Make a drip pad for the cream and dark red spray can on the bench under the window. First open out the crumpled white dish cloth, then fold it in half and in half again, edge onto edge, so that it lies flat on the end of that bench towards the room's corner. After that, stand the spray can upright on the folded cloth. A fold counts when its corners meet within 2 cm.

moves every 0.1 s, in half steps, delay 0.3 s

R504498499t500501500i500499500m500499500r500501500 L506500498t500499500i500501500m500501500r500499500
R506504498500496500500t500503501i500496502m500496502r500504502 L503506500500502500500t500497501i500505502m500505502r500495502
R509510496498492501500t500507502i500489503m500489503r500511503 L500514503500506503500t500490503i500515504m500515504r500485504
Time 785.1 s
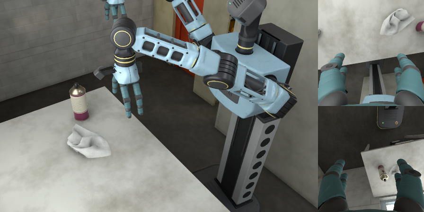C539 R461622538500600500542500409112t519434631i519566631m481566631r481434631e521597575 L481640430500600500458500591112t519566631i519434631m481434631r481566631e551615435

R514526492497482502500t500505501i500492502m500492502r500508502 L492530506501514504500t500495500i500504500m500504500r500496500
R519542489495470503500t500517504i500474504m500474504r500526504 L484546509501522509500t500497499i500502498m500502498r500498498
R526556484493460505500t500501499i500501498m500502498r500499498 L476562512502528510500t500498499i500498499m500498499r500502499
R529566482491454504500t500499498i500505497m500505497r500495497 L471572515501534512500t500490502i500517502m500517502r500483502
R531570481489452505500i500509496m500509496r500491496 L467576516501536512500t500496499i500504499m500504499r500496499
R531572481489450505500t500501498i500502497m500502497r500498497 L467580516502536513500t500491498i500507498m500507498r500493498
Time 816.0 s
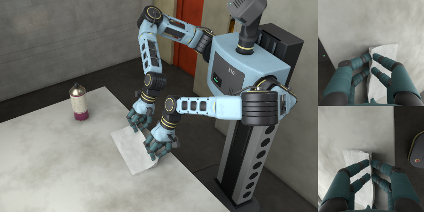C539 R484707472466593483583538542000t519491629i519506628m481508629r481492629e496624550 L503707435466592483418462458000t519509630i519494629m481492630r481508630e571620399

hold
R501500502
hold
Rt500505498i500494498m500492497r500509496 Lt500493497i500507496m500510495r500490495
Rt500497500i500504501m500502500r500499499 Lt500502500i500497500m500500499r500501499
Rt500490501i500513503m500511502r500489501 Lt500510501i500487502m500490501r500511501
Rt500489502i500515503m500513502r500487502 Lt500512501i500485502m500487501r500513501
Rm500512502r500488502 Li500487502m500488501r500512501
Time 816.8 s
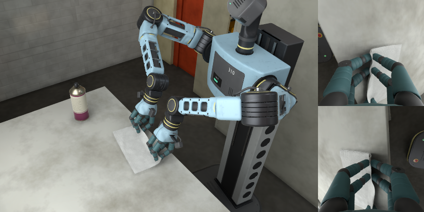C539 R486709473467593483583537542000t519490630i519506628m481508629r481492629e496624550 L505708436467593483418462458000t519509630i519494629m481492630r481508630e571620398

Rr500494501 Lt500504500i500493501
Ri500507501m500508501 Lr500503500
Rt500499500i500507502m500508502r500499500 Li500497501m500496501
R505492504i500508502m500509502 L504490502i500496501
R509478506t500499500i500509502m500510502r500499500 L508476504t500501500i500495501m500495501
R513456505500504500500i500509502m500510502r500499500 L514454502
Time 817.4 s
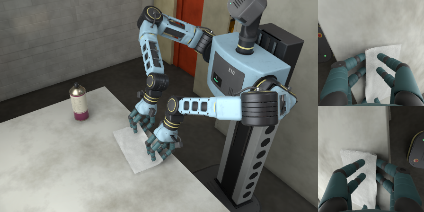C539 R486708473467593483583537542022t519479631i519517630m481517630r481479631e496624550 L505708436467593483418462458024t519521631i519481631m481481630r481521631e571620398

R517438503499508498500t500498500i500504501m500505501r500498500 L522434500i500499500m500499500
R515440497499518496500i500499500m500499500 L526430489i500501500m500501500
R511456488497530492500i500498499m500497499 L527440476
R505476479498540490500i500498499r500499500 L526456464e551488479
R499490474496546488500t500499500m500499499r500499500 L523466457
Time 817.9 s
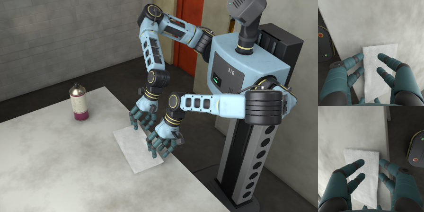C539 R487703473467593484584537540032t519478631i519526632m481527632r481478631e497622552 L506702436466593483418462458029t519522631i519477631m481476631r481521631e574618398

R498498472496548488500r500499500 L524472454e551508472
R498502472496548488500t500498500i500501500m500501500r500498500 L525474456e551524464
R498500472495548489500 L527474454e551530464
R498500472495548489500i500502500m500501500 L526474453
R496502473494550487500r500499500 L526474453
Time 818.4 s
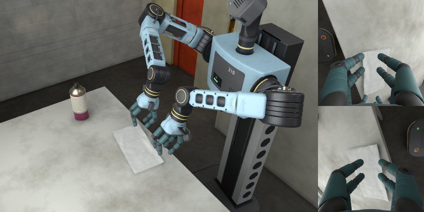C539 R488698470470595490593532518032t519476631i519524631m481524631r481476631e498620547 L511693429466593483418462458028t519522631i519478631m481478631r481521631e585616393

R496502473495550486500t500499500m500502500r500499500 L526474453
R495502472495550486500i500501500r500499500e507510461 L524474454
R496500473496548488500t500498500i500501500r500498500 L526474453e548534478
R496500473495548489500i500501500 L526474453e547536480
R496500473495548489500i500502500m500501500r500498500 L526474453
